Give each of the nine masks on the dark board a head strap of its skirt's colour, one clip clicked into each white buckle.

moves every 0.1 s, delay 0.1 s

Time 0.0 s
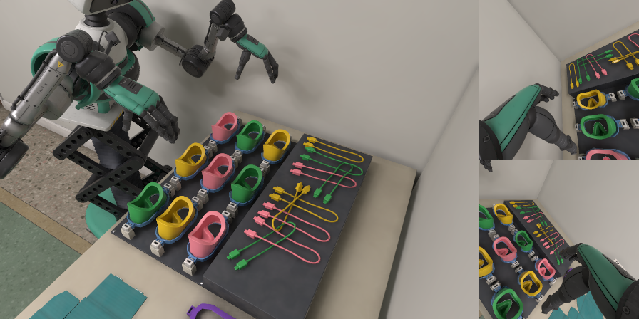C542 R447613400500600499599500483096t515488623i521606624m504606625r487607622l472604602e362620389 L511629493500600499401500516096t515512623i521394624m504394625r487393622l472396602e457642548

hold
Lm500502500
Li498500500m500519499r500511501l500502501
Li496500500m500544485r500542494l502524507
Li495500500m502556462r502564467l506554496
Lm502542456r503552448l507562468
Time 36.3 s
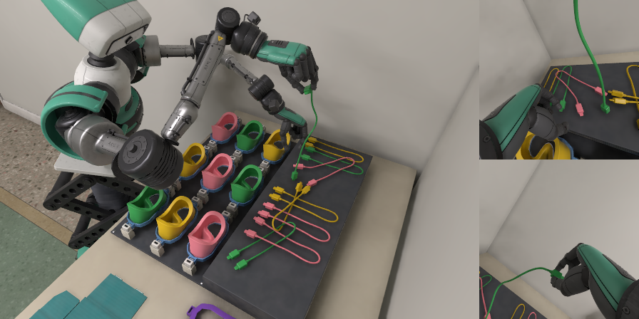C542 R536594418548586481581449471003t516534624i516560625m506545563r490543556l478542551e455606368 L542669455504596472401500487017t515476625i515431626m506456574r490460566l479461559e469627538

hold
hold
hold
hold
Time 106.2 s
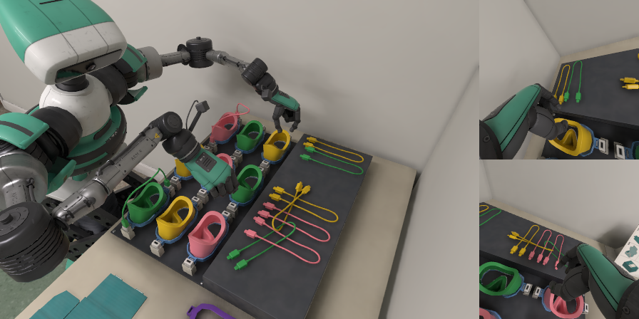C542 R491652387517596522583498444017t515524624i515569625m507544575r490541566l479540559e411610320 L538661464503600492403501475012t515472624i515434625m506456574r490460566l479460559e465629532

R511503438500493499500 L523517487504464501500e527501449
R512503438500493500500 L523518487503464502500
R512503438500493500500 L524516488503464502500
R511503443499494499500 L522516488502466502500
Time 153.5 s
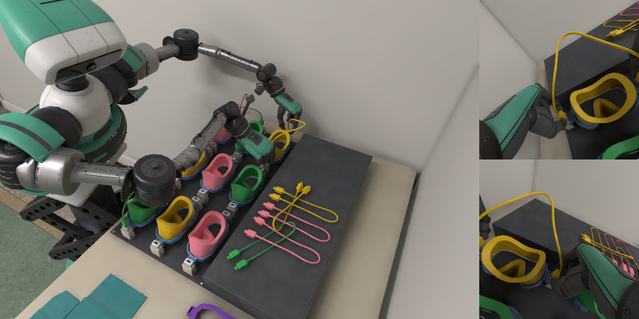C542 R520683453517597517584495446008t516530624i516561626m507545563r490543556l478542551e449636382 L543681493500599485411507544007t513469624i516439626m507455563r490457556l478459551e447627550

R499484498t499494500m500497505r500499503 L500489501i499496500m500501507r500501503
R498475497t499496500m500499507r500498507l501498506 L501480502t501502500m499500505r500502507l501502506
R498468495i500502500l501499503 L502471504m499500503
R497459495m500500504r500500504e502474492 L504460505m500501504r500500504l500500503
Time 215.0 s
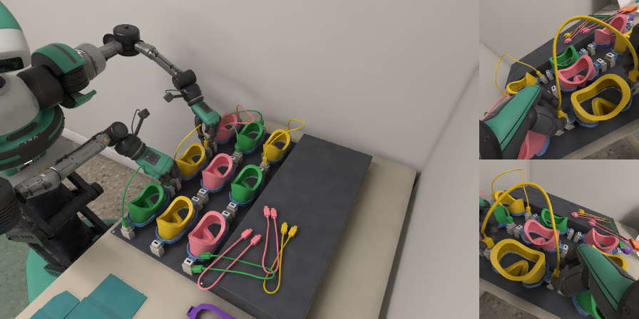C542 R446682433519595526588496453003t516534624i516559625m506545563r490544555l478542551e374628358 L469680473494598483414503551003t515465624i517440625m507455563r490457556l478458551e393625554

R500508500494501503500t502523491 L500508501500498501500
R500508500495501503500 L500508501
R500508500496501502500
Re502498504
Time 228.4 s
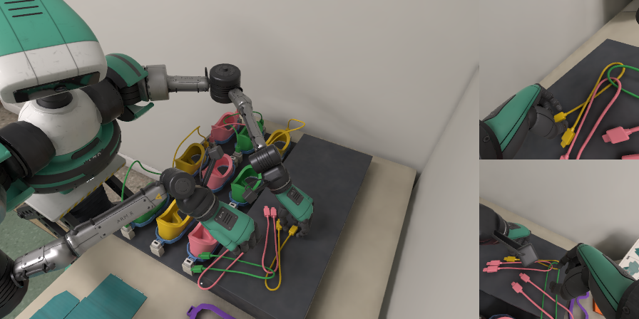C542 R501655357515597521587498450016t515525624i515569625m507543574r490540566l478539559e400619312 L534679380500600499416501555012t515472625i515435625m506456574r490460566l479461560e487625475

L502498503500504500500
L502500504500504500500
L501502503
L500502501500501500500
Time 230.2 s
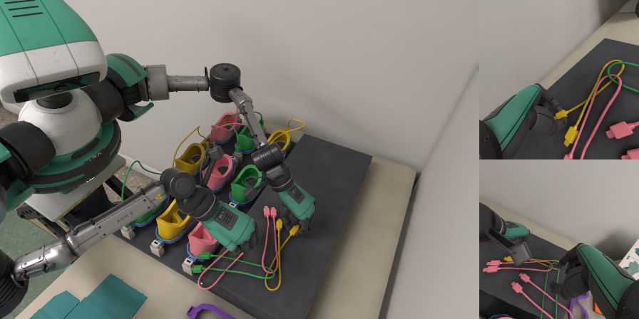C542 R501655357515597521587498450016t515525624i515569625m507543574r490540566l478539559e400619312 L534679381501600499419501559003t515466624i516439625m506456572r490460564l479461557e487625476

L499499500t501488496m500500497r500500497l501499498
L499494499500499500500i502512496m500500497l500500498
L500487500500498500500m500500497r500500497l500500498
L502479503500497500500m500500497r500500497l500500498e500489501
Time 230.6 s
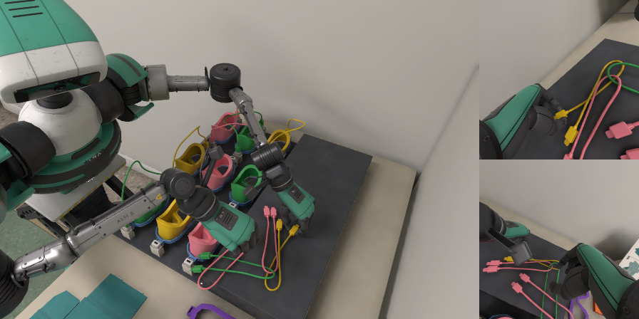C542 R501655357515597521587498450016t515525624i515569625m507543574r490540566l478539559e400619311 L534677380501600499418501558003t515465624i516439625m507456569r490460561l479460555e487625476

L507476511500497500500
L514477522500497500500m500500497r500499497l500499498
L520481531
L523482536m500500497l500499498
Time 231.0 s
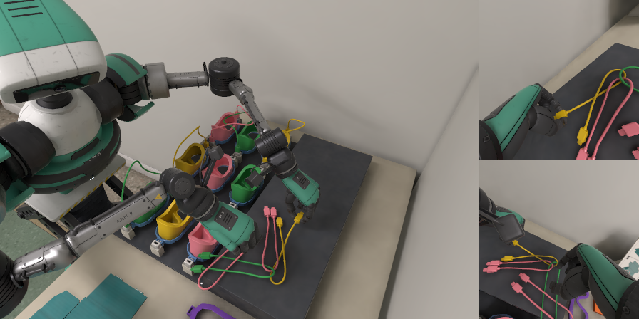C542 R501655357515597521587498450016t515525624i515569625m507543574r490540566l478539559e400618312 L539669388501600499416501555003t515465624i516439625m507456565r491459558l479459553e486621481

L525484537
L525483538t502489497m500499498r499499499l500499499e495494521
L524484538
L524484538
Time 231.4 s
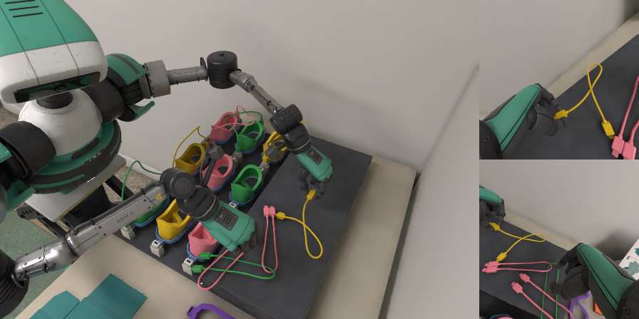C542 R501655357515597521587498450016t515525624i515569625m507543574r490540566l478539559e400619311 L549662403501600499416501555003t516466624i516440625m507455563r490458556l478458551e484619489

L524484537r500498499
L525484538
L523482535
L520480531500501499500
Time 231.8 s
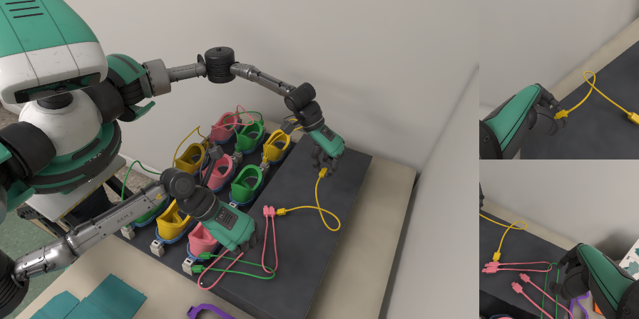C542 R501655357515597521587498450016t515525624i515569625m507543574r490540566l478539559e400619311 L558656418501600499416501555003t516466624i516440625m507455563r490457556l478458551e482619495

L512475520498503497500e496492508
L502469507497506495500
L493462494496508494500
L487461486495509493500
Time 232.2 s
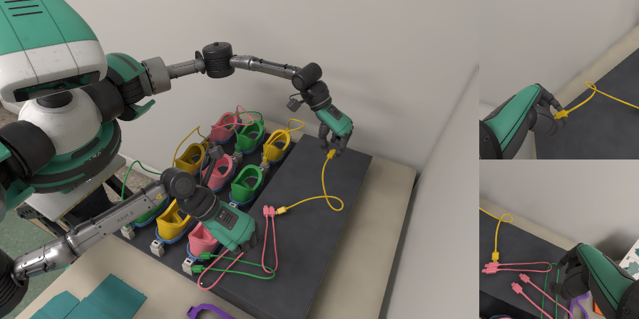C542 R501655357515597521587498450016t515525624i515569625m507543574r490540566l478539559e400618312 L561644422506600495421508560003t516466624i516440625m507455563r490457556l478458551e481616497

L486458482494510493500
L486458482493510493500
L486458482493510494500
L485458482493510494500
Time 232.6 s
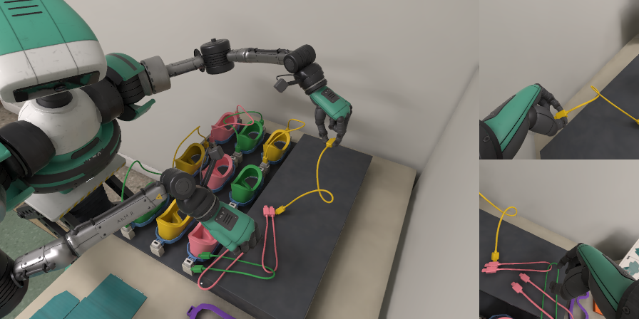C542 R501655357515597521587498450016t515525624i515569625m507543574r490540566l478539559e400618312 L555628415515598485431521569003t516466624i516440625m507455563r490457556l478458551e480614498

L485458482493510494500e499491499
L485459482492510494500e499491499
L486459482492510494500e501492495
L486458482492511494500e502493493
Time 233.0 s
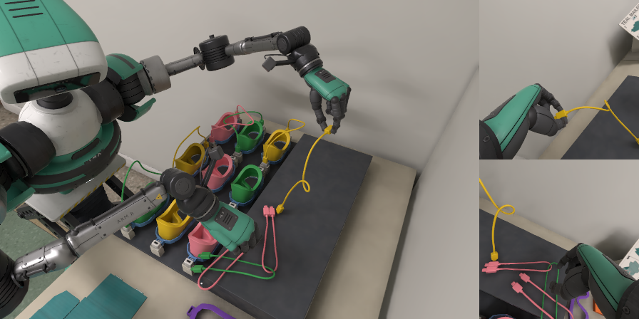C542 R501655357515597521587498450016t515525624i515569625m507543574r490540566l478539559e400619311 L550611407520594473443533575003t516466624i516440625m507455563r490457556l478458551e480611497

L486458483492511495500e501492493
L486459483492510495500
L487460483492509496500
L489465485493508496500
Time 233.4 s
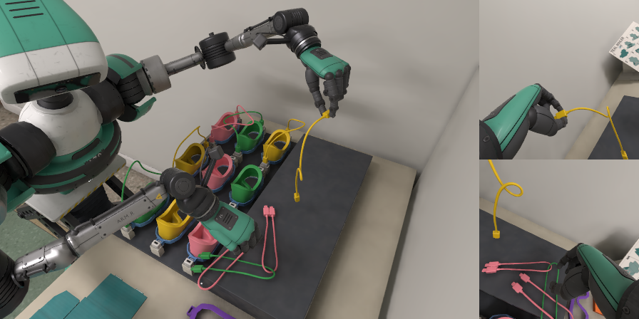C542 R501655357515597521587498450016t515525624i515569625m507543574r490540566l478539559e400619311 L544594400522589461457545578003t516466624i516440625m507455563r490457556l478458551e481607494

L491475488494507497500
L495486491496504498500
L498497494
L501501496
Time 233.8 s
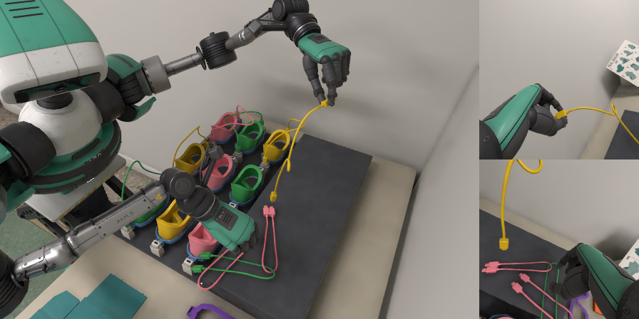C542 R501655357515597521587498450016t515525624i515569625m507543574r490540566l478539559e400619311 L542588395522586454464551578003t516466624i516440625m507455563r490457556l478458551e482606491

L501503497
L500503497
R501501501 L500503497
R504503501 L500505497
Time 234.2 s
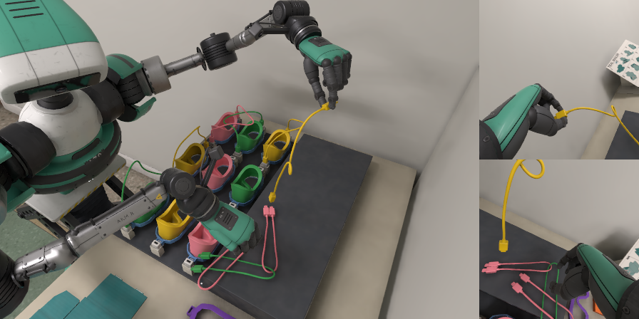C542 R501655357515597521587498450016t515525624i515569625m507543574r490540566l478539559e400619312 L542589394522586454463551578003t516466624i516440625m507455563r490457556l478458551e482607490

R512510504 L500509498
R524520507 L500514499
R534530510e525510520 L500518500
R540536512501500500500e530512526 L501519500
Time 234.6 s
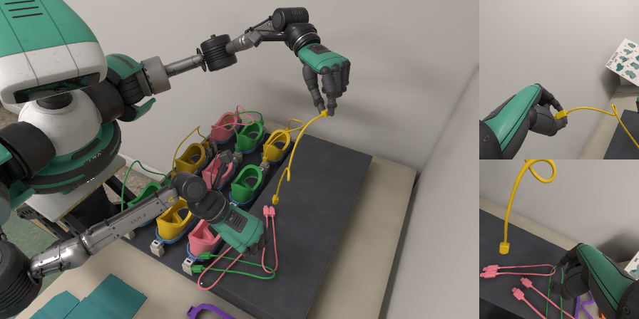C542 R509662359514597521587498450016t515525624i515569625m507543574r490540566l478539559e407622316 L542594393522586454463551578003t516466624i516440625m507455563r490457556l478458551e482609492

R537533511 L500517500
R528525508 L500512500
R517513504 L499506500
R507505502 L498502500500501500500
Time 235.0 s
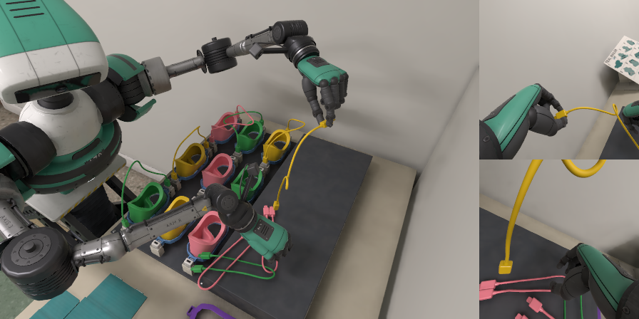C542 R521672363514597522587499451016t515525624i515569625m507543574r490540566l478539559e416626325 L543599393522586454463551578003t516466624i516440625m507455563r490457556l478458551e482612494

hold
hold
L500499500
hold
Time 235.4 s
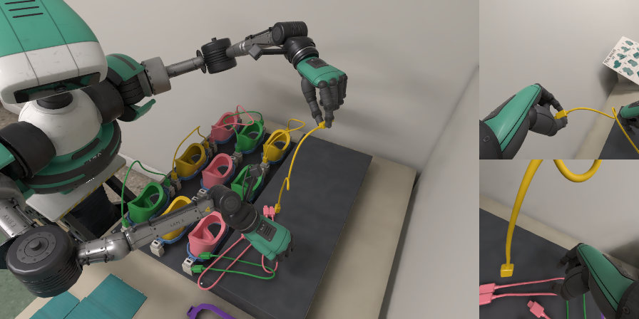C542 R522673363514596522587498450016t515525624i515569625m507543574r490540566l478539559e416626325 L542599393522586454464551578003t516466624i516440625m507455563r490457556l478458551e482612494

hold
hold
hold
hold
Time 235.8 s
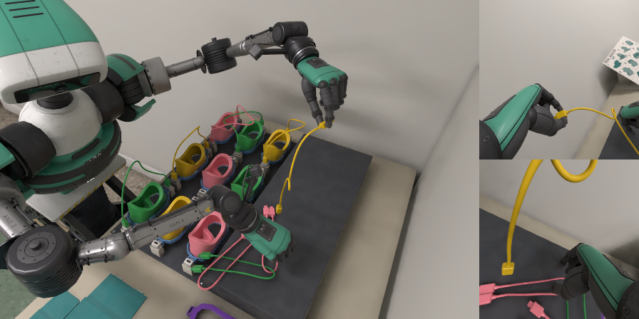C542 R522673363514596522587498450016t515525624i515569625m507543574r490540566l478539559e416626325 L542599393522586454464551578003t516466624i516440625m507455563r490457556l478458551e482612494

hold
hold
hold
hold
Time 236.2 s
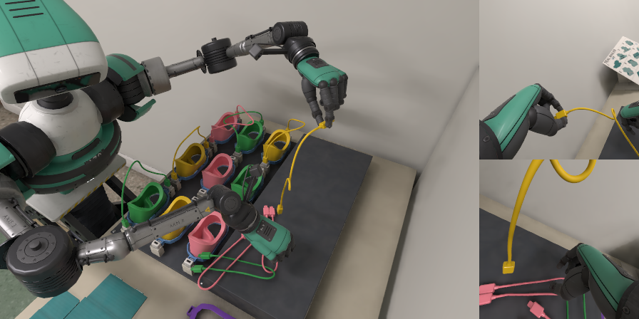C542 R522673363514596522587498450016t515525624i515569625m507543574r490540566l478539559e416626325 L542599393522586454464551578003t516466624i516440625m507455563r490457556l478458551e482612493

hold
hold
hold
hold
hold
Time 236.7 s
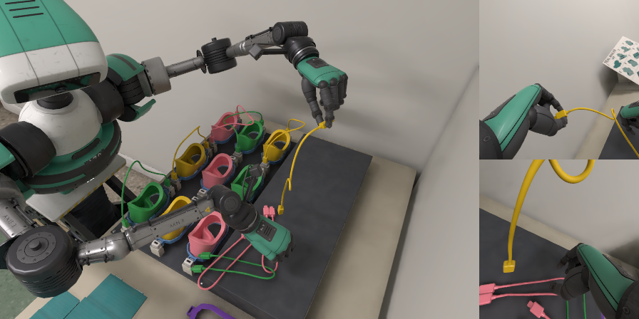C542 R522673363514596522587498450016t515525624i515569625m507543574r490540566l478539559e416626325 L542599393522586454464551578003t516466624i516440625m507455563r490457556l478458551e482612493

hold
L499498500500499497500
L498496500501499492500
L497492500502499485500
L496489500503499480500e496496509
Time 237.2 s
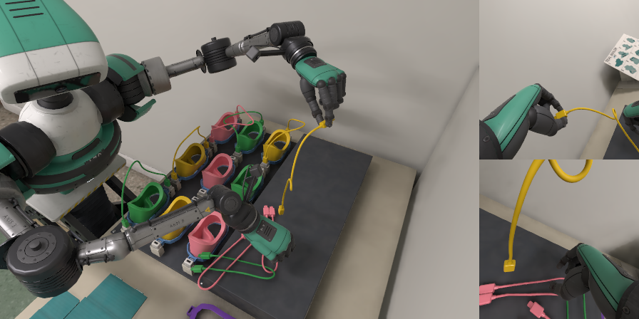C542 R522673363514596522587498450016t515525624i515569625m507543574r490540566l478539559e416626325 L542598393531584456468553579003t516466624i516440625m507455563r490457556l478458551e481612495

L496487499504500476500e495496510
L496487499505500474500e495497510
L496488499505501473500
L496489499506501473500
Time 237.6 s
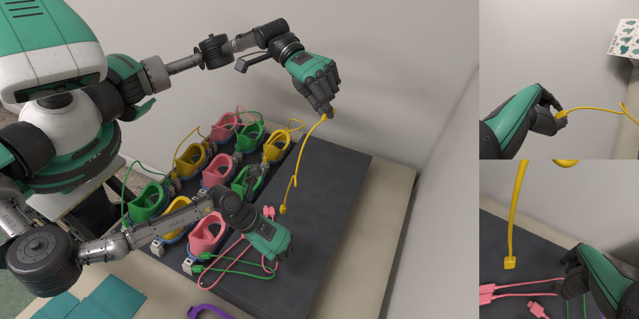C542 R522673363514596522587498450016t515525624i515569625m507543574r490540566l478539559e416626325 L542593393558571461487556582003t516466624i516440625m507455563r490457556l478458551e479611499

L496488500506502474500
L497488500506502475500
L497490500506502479500
L498493500505502484500
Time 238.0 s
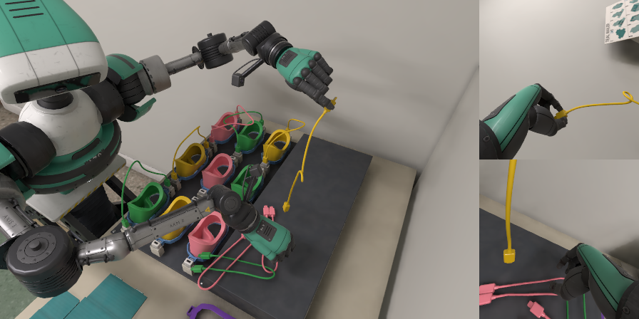C542 R522673363514596522587498450016t515525624i515569625m507543574r490540566l478539559e416626325 L541588393579551465507549587003t516466624i516440625m507455563r490457556l478458551e478611501

L499496500503502491500
L500498500501501496500
hold
hold
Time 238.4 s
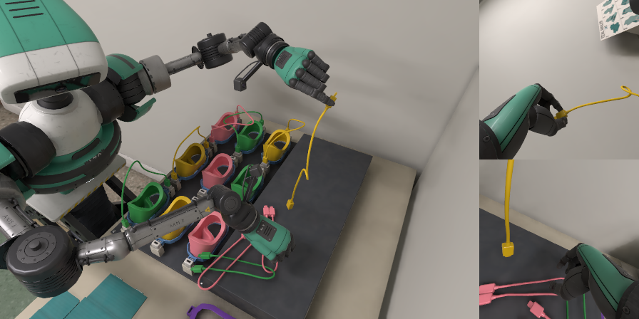C542 R522673363514596522587498450016t515525624i515569625m507543574r490540566l478539559e416626325 L541586393582545465513546588003t516466624i516440625m507455563r490457556l478458551e478611502

hold
hold
hold
hold
